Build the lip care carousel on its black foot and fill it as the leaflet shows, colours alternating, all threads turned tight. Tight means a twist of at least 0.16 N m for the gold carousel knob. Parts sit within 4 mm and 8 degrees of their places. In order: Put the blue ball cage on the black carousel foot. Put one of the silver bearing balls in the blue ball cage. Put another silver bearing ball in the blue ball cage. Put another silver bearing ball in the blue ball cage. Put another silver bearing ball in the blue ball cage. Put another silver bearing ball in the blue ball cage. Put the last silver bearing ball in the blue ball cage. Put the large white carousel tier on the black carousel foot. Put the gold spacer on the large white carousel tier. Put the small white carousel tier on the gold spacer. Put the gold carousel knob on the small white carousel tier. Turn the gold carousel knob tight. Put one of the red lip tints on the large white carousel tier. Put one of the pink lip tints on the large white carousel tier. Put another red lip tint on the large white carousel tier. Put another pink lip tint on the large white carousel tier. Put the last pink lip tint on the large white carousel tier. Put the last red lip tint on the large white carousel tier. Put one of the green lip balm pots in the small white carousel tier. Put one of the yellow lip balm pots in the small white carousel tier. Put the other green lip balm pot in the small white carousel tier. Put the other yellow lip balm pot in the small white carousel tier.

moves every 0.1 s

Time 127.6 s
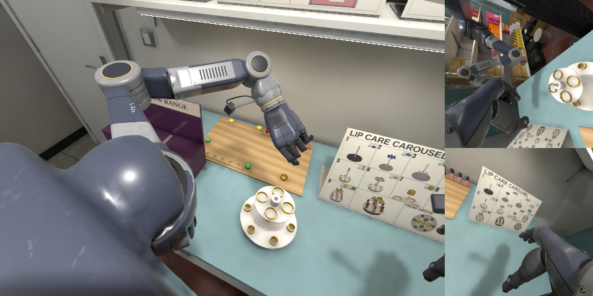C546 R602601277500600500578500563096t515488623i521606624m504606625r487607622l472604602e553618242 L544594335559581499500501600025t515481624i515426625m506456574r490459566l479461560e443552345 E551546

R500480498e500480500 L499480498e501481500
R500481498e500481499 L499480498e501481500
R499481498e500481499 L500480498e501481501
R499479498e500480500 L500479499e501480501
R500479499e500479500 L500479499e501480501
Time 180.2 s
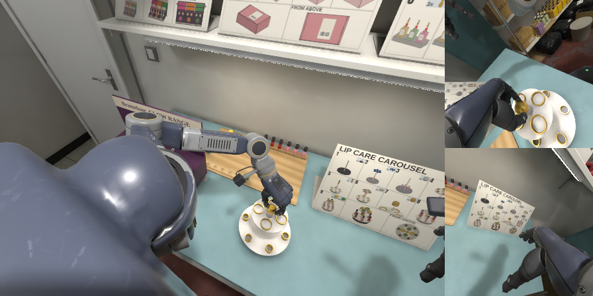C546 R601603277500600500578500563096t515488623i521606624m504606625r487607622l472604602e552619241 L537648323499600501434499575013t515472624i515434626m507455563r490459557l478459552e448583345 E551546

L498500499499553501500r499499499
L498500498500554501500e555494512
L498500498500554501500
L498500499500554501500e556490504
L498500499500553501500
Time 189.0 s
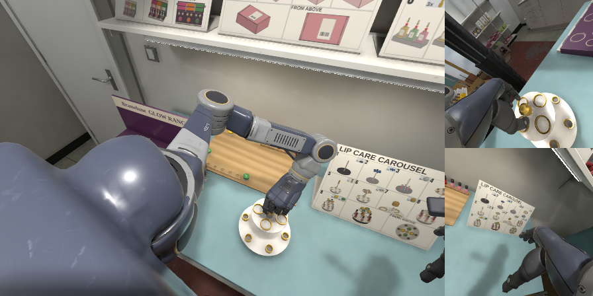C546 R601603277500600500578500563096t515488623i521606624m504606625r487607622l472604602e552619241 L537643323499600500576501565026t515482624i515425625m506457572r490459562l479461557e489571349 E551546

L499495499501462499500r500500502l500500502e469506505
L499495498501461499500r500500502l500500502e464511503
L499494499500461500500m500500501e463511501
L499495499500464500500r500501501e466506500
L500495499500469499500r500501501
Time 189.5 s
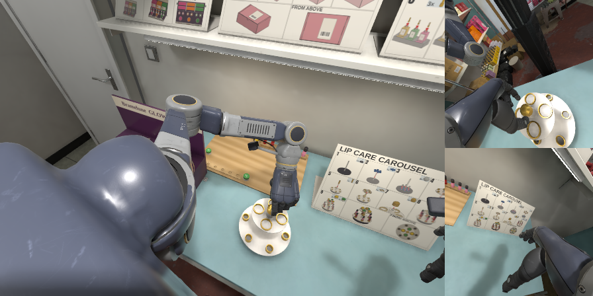C546 R601603277500600500578500563096t515488623i521606624m504606625r487607622l472604602e552619241 L537640323499600501508499600025t515481625i515425625m506456574r490459565l478461559e471574351 E551546

L500496499500477499500
L500497499500485500500r500501501
L500499498500493500500
Lr500500501
hold
hold
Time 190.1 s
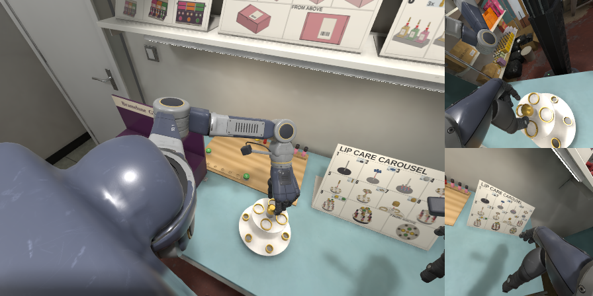C546 R601603277500600500578500563096t515488623i521606624m504606625r487607622l472604602e552619241 L537640323500600500489500599025t515481625i515425625m506456574r490460566l478461559e463576350 E551546

hold
Lt500504500i501495501m500500504
Lt499513502i502486502m499498520
Lt500523500i505477500m498478542
L500499499t500526498i507479499m500445545
Lt500519497i507483497m501446529
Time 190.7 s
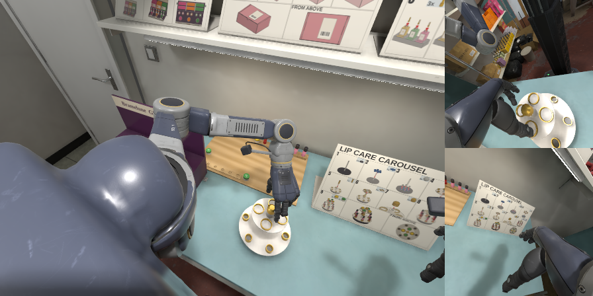C546 R601603277500600500578500563096t515488623i521606624m504606625r487607622l472604602e552619241 L537639323500600500489500599080t515506625i521400626m505422623r490460566l478461559e463576350 E551546

Lm502459509
Lm501482500
hold
L500500498t500496501i500504501m500505500
L500503498t500489501i500512501m500512500
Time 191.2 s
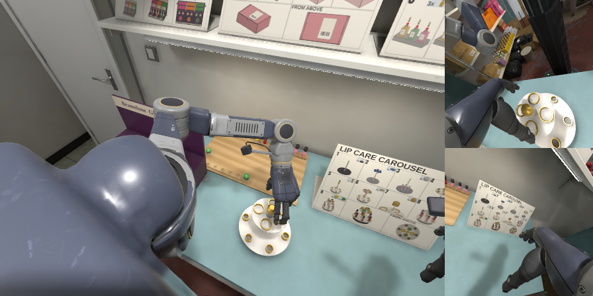C546 R601603277500600500578500563096t515488623i521606624m504606625r487607622l472604602e552619241 L537640323500600500489500599096t515511623i524395625m506395625r490460566l478461559e463576350 E551546

L500507498t500486501i500512501m500512500
L500511498t500487500i500511500m500511500
L500513498t500488500i500511500m500512500e503505499
L500513498t500487500i500511500m500512500e503505499
L500511498t500488500i500511500m500512500e503505499
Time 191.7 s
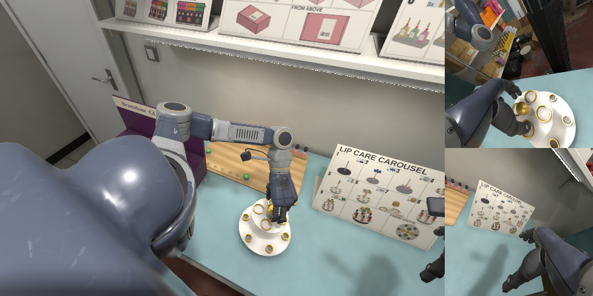C546 R601603277500600500578500563096t515488623i521606624m504606625r487607622l472604602e552619241 L537647323500600500489500599057t515489624i524417626m506417626r490460566l478461559e464579349 E551546

L500507498t500495500i500504500m500505500e504502500
L500503498t500497500i500505500m500505500e502501500
Lt500502500i500501500m500501500
Lt500496499i500503499m500503499r500500499
Lt500498500i500502500m500501500r499500500
Lt500495500i500503500m500503500r500500499
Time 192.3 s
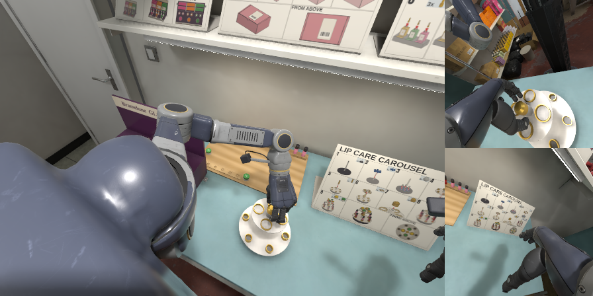C546 R601603277500600500578500563096t515488623i521606624m504606625r487607622l472604602e552619241 L537648323500600500489500599043t515482624i524424625m506424625r490460566l478461559e464579349 E551546

Lt500499500i500501500m500500501r500500501
Lm500499500
Lt500501500m500499500
hold
Lt500497500i500504500m500505500
Lt500496500r500500499
Lt500496500i500504500m500505500
Lt500496500i500504500m500505500
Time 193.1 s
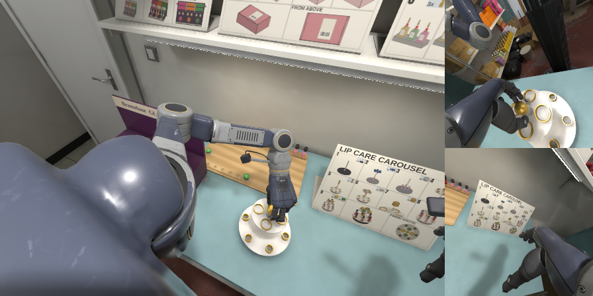C546 R601603277500600500578500563096t515488623i521606624m504606625r487607622l472604602e552619241 L537648323500600500489500599037t515479624i524428625m506428625r490460566l478461559e464579349 E551546

Lt500497500i500504500m500505500
Lt500497500i500504500m500505500
Lt500496500i500504500m500505500
Li500504500m500505500
Lt500501500i500504500m500501499
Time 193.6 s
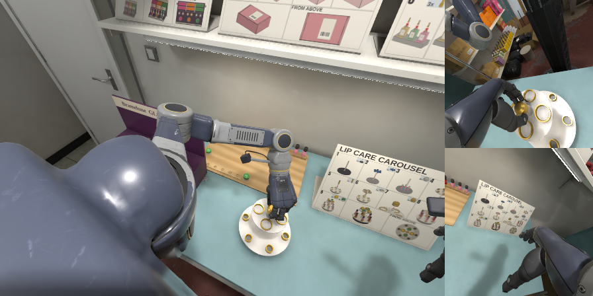C546 R601603277500600500578500563096t515488623i521606624m504606625r487607622l472604602e552619241 L537648323500600500489500599025t515475624i524434625m506435626r490460566l478461559e464579349 E551546

Li500504500m500500499
Lt500498500i499500500m500502499
Lt501489498i499504499m500507498r500500499l501500499
Lt501481496i499507498m500510497r500500497l501500497
Lt501482495i499508497
L500500499500502500500t501482495i499509497m499510496r500500497
L500500499500507500500m499511496r500500497l501500498
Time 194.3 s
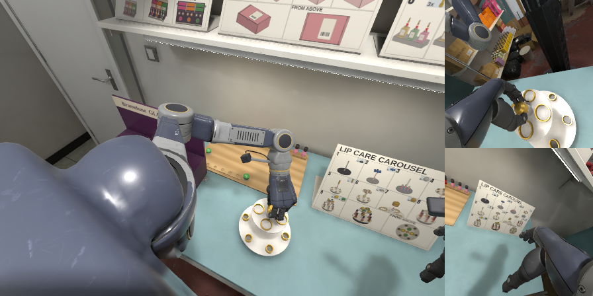C546 R601603277500600500578500563096t515488623i521606624m504606625r487607622l472604602e552619241 L537648323500600500492500600022t515473624i524436625m506436625r490460563l479461556e465579349 E551546

L500499499500513500500l501499498
L500499499500523500500t501482495r500500497l500500498
L500500499501532500500r500500497l500500498e534493502
L500500499501537500500t499479494i499510497m500511496l500500498
L499499499500536500500t497477492i498512496m500512495r500499498l500499498
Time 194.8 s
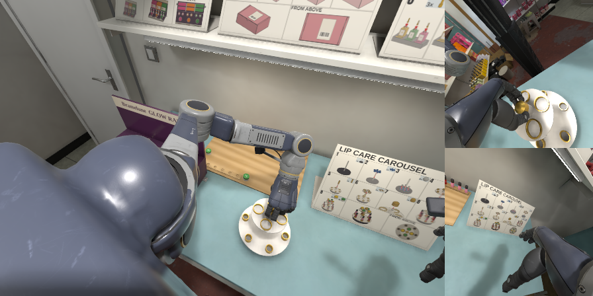C546 R601603277500600500578500563096t515488623i521606624m504606625r487607622l472604602e552619241 L537648323500600500543500590020t521472624i524436625m505438625r490460559l479460553e478578350 E551546

L499499500500530500500t495477492r500499498e529493498
L499500500501524500500t493478492l500499499
L499499500501514500500t491478492i499513496r500499499l500499499
Lt489479493
hold
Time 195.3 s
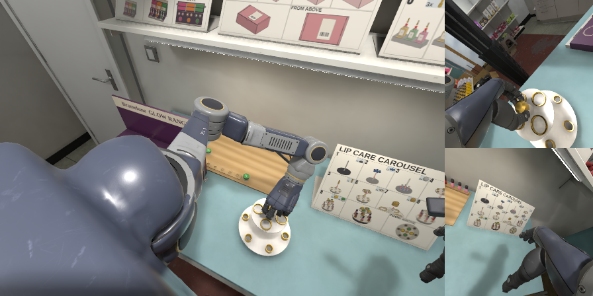C546 R601603277500600500578500563096t515488623i521606624m504606625r487607622l472604602e552619241 L537648323501600500567500574020t522472624i524435625m504439625r490459557l478459551e487576349 E551546

Lt488479492m501511495r499499499
hold
hold
L499500500501508500500t488478492r500499499
L499500500501514500500
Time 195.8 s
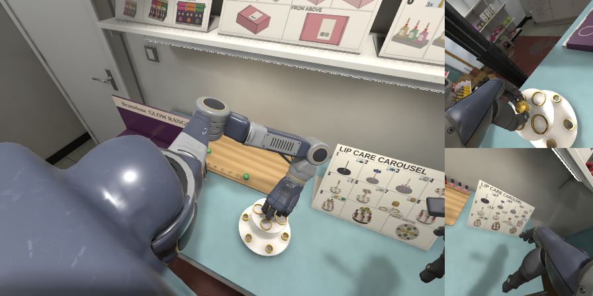C546 R601603277500600500578500563096t515488623i521606624m504606625r487607622l472604602e552619241 L538648323501600500573500569021t517472624i524435625m505439625r490458556l478458551e488576349 E551546

L499499500501510500500
L498499501501504500500
Lt505483495i498514495
Lt513485496i498512496
hold
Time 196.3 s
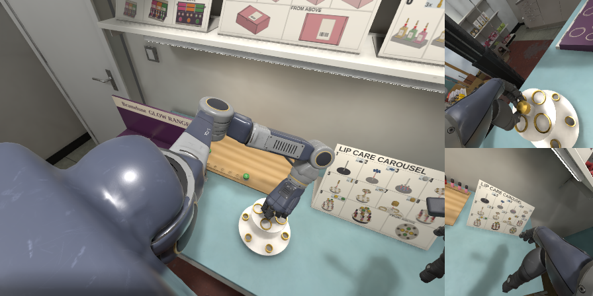C546 R601603277500600500578500563096t515488623i521606624m504606625r487607622l472604602e552619242 L538648322501600500577500564009t503464621i524436625m506443624r490457556l478458551e490575349 E551546

Li498511497
Lm500506497
Lt513483495i497514496m500509496
Lt513484495
Lt512492499i498508498m500503499r500501502l500500501
Lt510507502i499497500m500490501r500502506l500501503
Lt509517503i500489500m500482501r500503507l501502507
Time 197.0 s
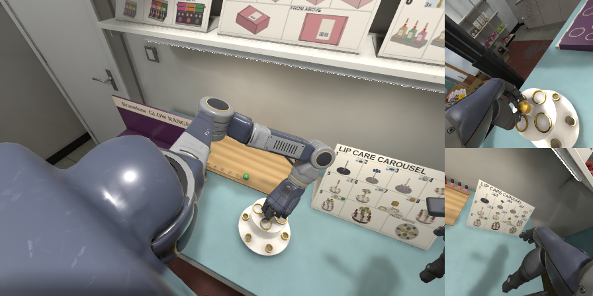C546 R601603277500600500578500563096t515488623i521606624m504606625r487607622l472604602e552619242 L538648322501600500577500563011t504464621i524435626m506441624r490459558l478459552e490575349 E551546

Lt509519503i500488500m500481501r500501507
Lt510516502i500490500
L499500499500499500500t504507500i500497499m500496500r500499503l500500502
Lt501501500r500500502
L500499497500498500500i500501500
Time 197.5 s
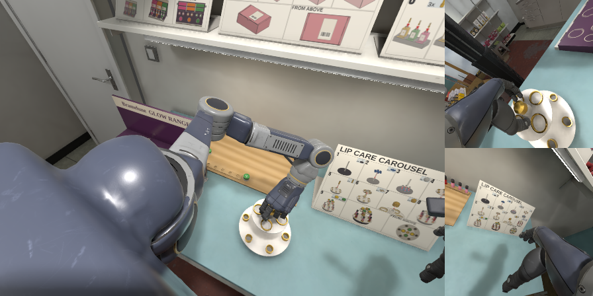C546 R601603277500600500578500563096t515488623i521606624m504606625r487607622l472604602e552619241 L538648323500600500577500564046t516484624i524424625m506423625r490460566l479461559e490575348 E551546

L500499498500492500500t499498500
L499499499500484500500e490501502
L499500499500471500500
L499500499500462500500e469507503
L499499499500464499500
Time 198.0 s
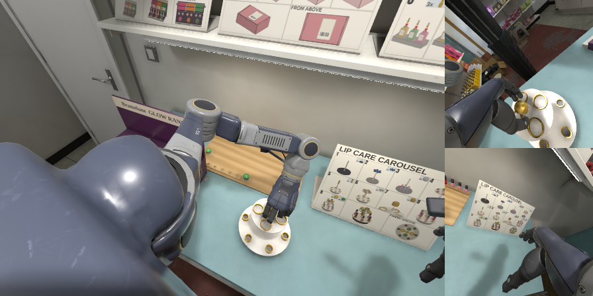C546 R601603277500600500578500563096t515488623i521606624m504606625r487607622l472604602e552619241 L537649323500600500544500590044t515483624i524424625m506423625r490460566l479460559e480577350 E551546

L500498499500472499500
L500499498500484500500
hold
hold
hold
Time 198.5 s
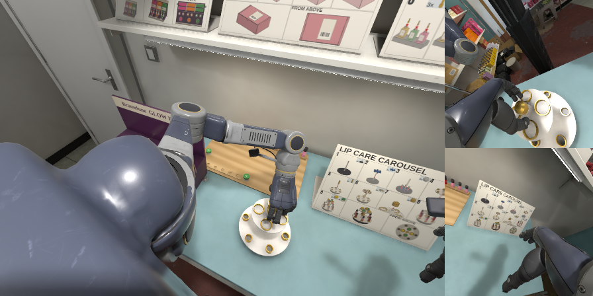C546 R601603277500600500578500563096t515488623i521606624m504606625r487607622l472604602e552619241 L538648323500600500519500598044t515483624i524424625m506423625r490460566l479460559e473579350 E551546

hold
hold
hold
Lt500496500i500504500m500504500
Lt500495500i500505500
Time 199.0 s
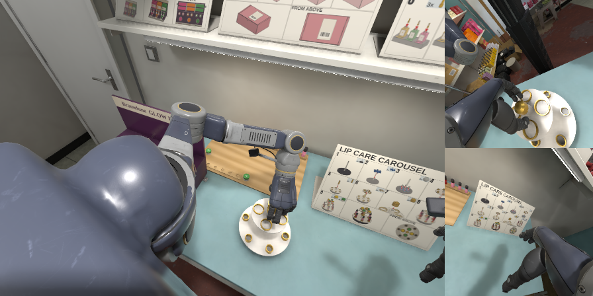C546 R601603277500600500578500563096t515488623i521606624m504606625r487607622l472604602e552619241 L537648323500600500519500598041t515481624i524426625m506425625r490460566l479460559e473579350 E551546

Li500505500m500504500
Lt500496500i500505500m500504500
Lt500496500i500505500m500504500
Lt500496500i500505500m500504500
Lt500496500i500505500m500504500
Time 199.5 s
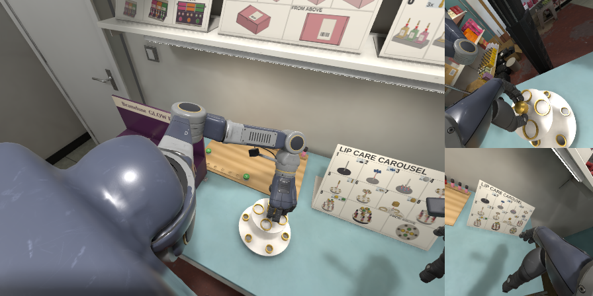C546 R601603277500600500578500563096t515488623i521606624m504606625r487607622l472604602e552619241 L537648323500600500519500598028t516475624i524433625m506431625r490460566l479460559e473579350 E551546

Lt499496500i500505500m500504500
Lt499500500i500501500m500504500
Lm500504501
Lt500495499i499504499m500501500
Lt501484496i499509498m500505498r500500498l500500499
Lt502479494i499511497m500507496r500500497l501500497
hold
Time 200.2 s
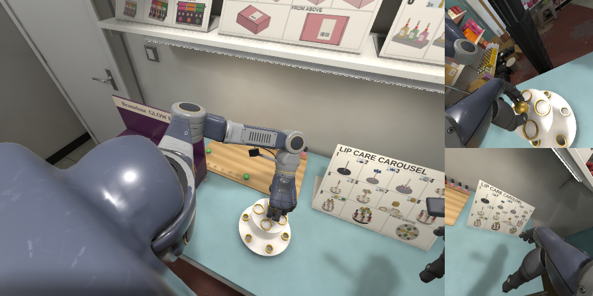C546 R601603277500600500578500563096t515488623i521606624m504606625r487607622l472604602e552619241 L537648323500600500519500598023t515473624i524435626m506435625r490460565l479460558e473579350 E551546

L500499499500502500500i498511497m500508497r500500497
L499499499500512500500r500500497l500500498e513495501
L499499499500523500500l500500498
L499499498500529500500t501481495i498512497m500508497r500500497l500500498
L499499498500528500500t500478493i498513495m500509496l500499498e527495498
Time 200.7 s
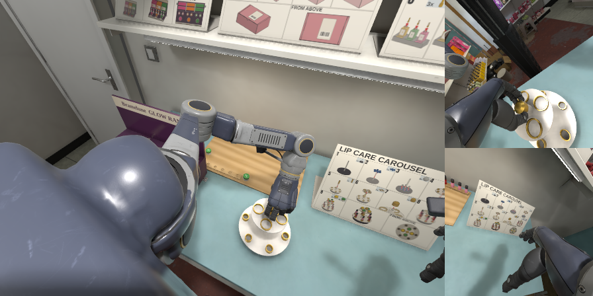C546 R601603277500600500578500563096t515488623i521606624m504606625r487607622l472604602e552619241 L537648323500600500547500588021t518472624i524435626m506436625r490460561l479460554e480578350 E551546

L499499499500517500500t498476492i498515495m500509496r500499497l500499498
L498499499500506500500t496475491l500499498
Lt494476491r500499498l500499498
Lt493476491
hold
Lt492476491r499499499
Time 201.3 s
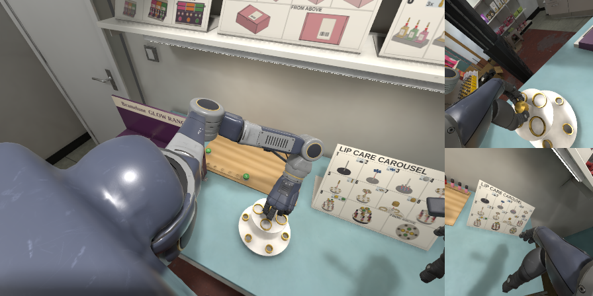C546 R601603277500600500578500563096t515488623i521606624m504606625r487607622l472604602e552619241 L537648323501600499559500580020t521471624i523435626m505437624r490459557l478459551e484576349 E551546

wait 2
Lt495488497i499508498m500505498
Lt501500500i500501500m500501500r501500500
Lt500501500i500498500m500498500
L499499499t500502500i500497500m500497500
Lt499503500i500496500m500496500
L500499499500501500500t498507500i500492500m500492500r499501502l500501501
L500494499t496510500i500490500m501489501r500503503l501503503
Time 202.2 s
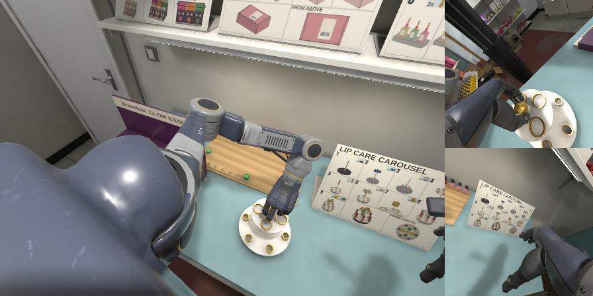C546 R601603277500600500578500563096t515488623i521606624m504606625r487607622l472604602e552619241 L537648323500600499560500580028t520475624i523431626m505433625r491458557l478459551e484576349 E551546

L500489498t496507500i500493500r500501506l500502505
L500484498t497504500r500500504l500501503
L499480498t498501500r500500503l500500502e501489502
L499481498r500500502l501500502e500488502
L500487499t499500500r500500502
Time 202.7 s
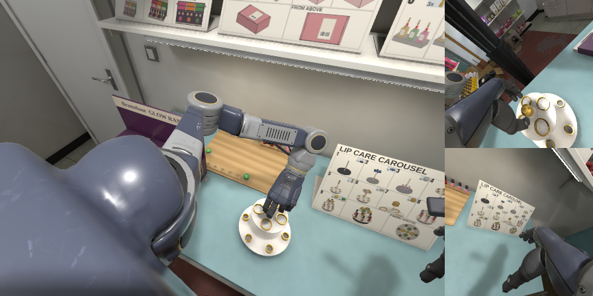C546 R601603277500600500578500563096t515488623i521606624m504606625r487607622l472604602e552619241 L537641323500600499560500580046t516484625i523423626m506423626r491460562l478461556e484572350 E551546

L500493499r500500502
Lr500500502l500500502
hold
hold
Lt500501500i500498500m500501499l500500501
Lt500507501i499491501m500510495
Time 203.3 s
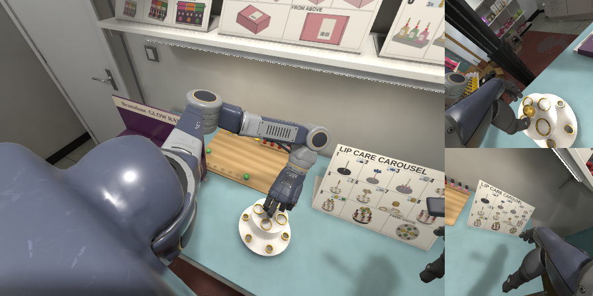C546 R601603277500600500578500563096t515488623i521606624m504606625r487607622l472604602e552619241 L537638323500600499560500580046t515484625i523422626m506424625r491460565l479461559e483571350 E551546

Lt500517501i496481501m499523480
Lt500524499i495476498m500529462
Lt500521498i494481497m501523461
Lt500513497i495490497m501510471
hold
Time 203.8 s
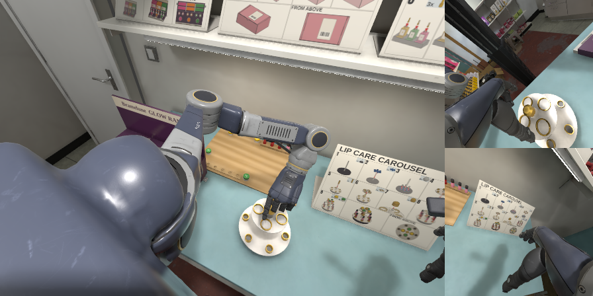C546 R601603277500600500578500563096t515488623i521606624m504606625r487607622l472604602e552619241 L537638323500600499560500580070t515511623i516394624m506456579r491460565l479461559e483571350 E551546

Lm500500493
Lt500501500
hold
hold
L497499503500497500500t500488502i500505502
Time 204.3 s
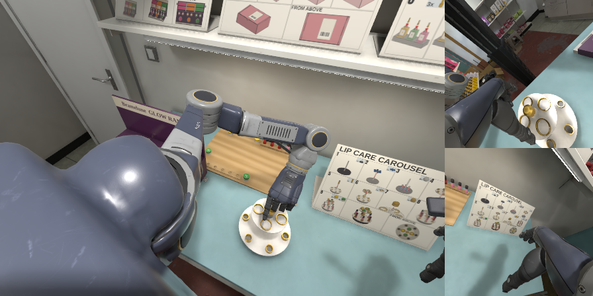C546 R601603277500600500578500563096t515488623i521606624m504606625r487607622l472604602e552619241 L537638323500600499560500580072t515512623i515395624m506456574r491460565l479461559e483571350 E551546

L493499509500492499500t500483502i500511502
L488499517499487498500t500485501i500511501
L484499523499483497500t500490500i500512500e469500502
L481500529499478496500t500491499i500510499e462500500
L479499532499476496500t500488500i500512500e459503497
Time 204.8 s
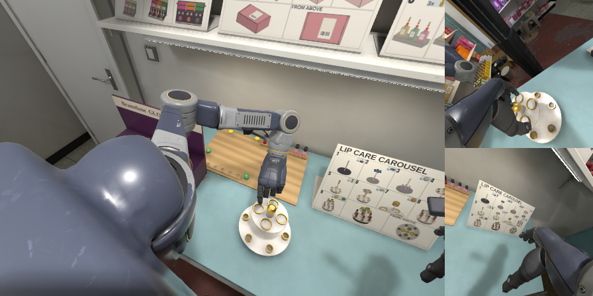C546 R601603277500600500578500563096t515488623i521606624m504606625r487607622l472604602e552619241 L531638334505600498536500593044t515493625i515411625m506456574r491460565l479461559e468571351 E551546

L478499533499475496500t500488500i500513500e459504494
L479500532500476496500t500489500i500513500e462504492
L481499529500478497500t500491500i500512500e469502492
L484499525500481497500t500501500i500502500
L488499518501485498500t500492498i501510498m500500498r499499499l500500499
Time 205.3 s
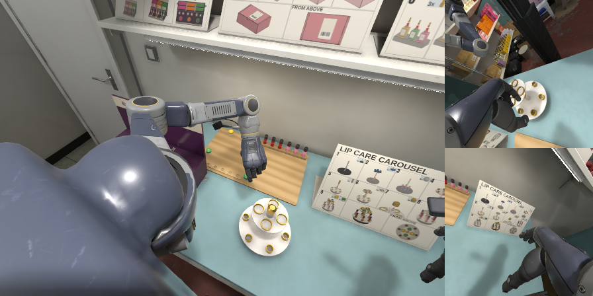C546 R602603277500600500578500563096t515488623i521606624m504606625r487607622l472604602e553619241 L520638352512599501490500600022t515479625i515428625m506456574r491460565l479461559e449573347 E551546

L492499511501490498500t500497500i500503500m500500501r499500501l500500501
L495499504t500491499i500509499m500500499r500499500l500500499
L498500500500499500500t500500501i499498501m500500501r500500501l500500501
Lt500493499i500506499m500500499r500500499l500500499
Lt500503501i500497501m500500501r500500501l500500501
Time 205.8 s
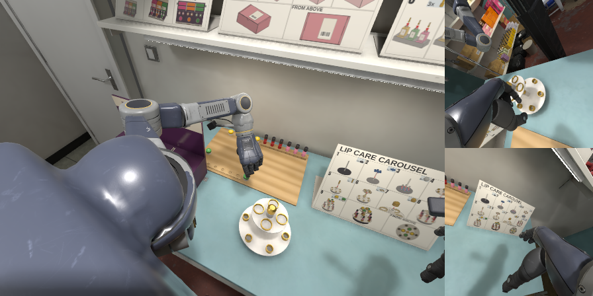C546 R602603277500600500578500563096t515488623i521606624m504606625r487607622l472604602e553619241 L518638355513599502484500599010t515471624i516435625m506457573r490460565l478461559e445574345 E551546

Lt500503500
Li499496501
L500498498
hold
hold
hold
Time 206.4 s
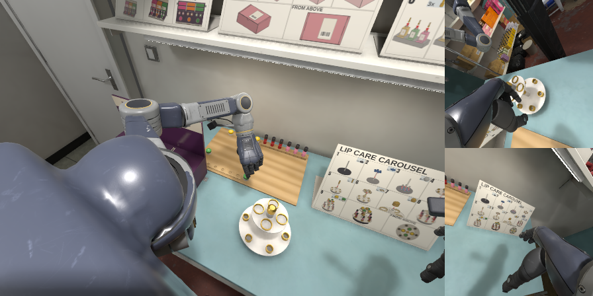C546 R601603277500600500578500563096t515488623i521606624m504606625r487607622l472604602e553619241 L518638355513599502484500599016t515475624i515431626m506456574r490460566l478461560e445574346 E551546

Le502505500
Le502517497
L500499498e502529493
Le505533492
Le507531492
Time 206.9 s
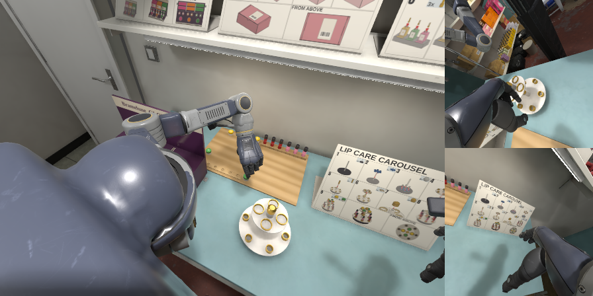C546 R601603277500600500578500563096t515488623i521606624m504606625r487607622l472604602e553619241 L518638355514599502484500599017t515475624i515431626m506456574r490460566l478461560e446585343 E551546

Le510529492
Le512528491
Le510521493
hold
hold
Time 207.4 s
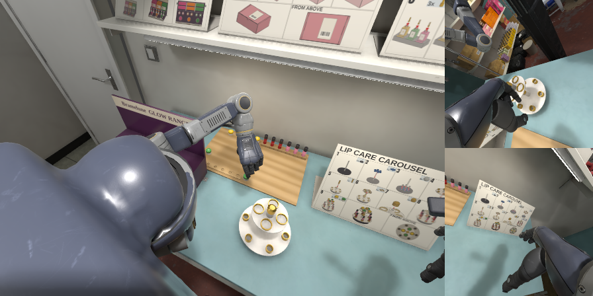C546 R601603277500600500578500563096t515488623i521606624m504606625r487607622l472604602e553619241 L518638355514599502484500599017t515475624i515431626m506456574r490460566l478461560e449597339 E551546

hold
hold
B500500495
B500500484
B500500470
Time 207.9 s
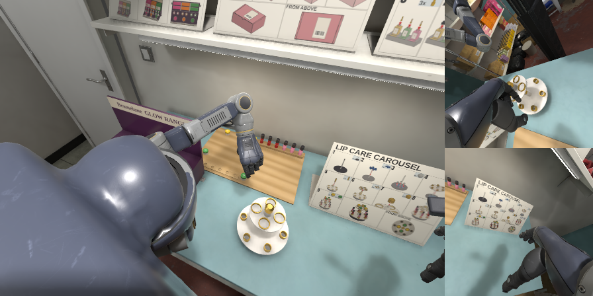C546 R602603277500600500578500563096t515488623i521606624m504606625r487607622l472604602e553619242 L518638355514599502484500599017t515475624i515431626m506456574r490460566l478461560e448597338 E551546

B500500456
B500500445
B499500437
B499500432
B500500429
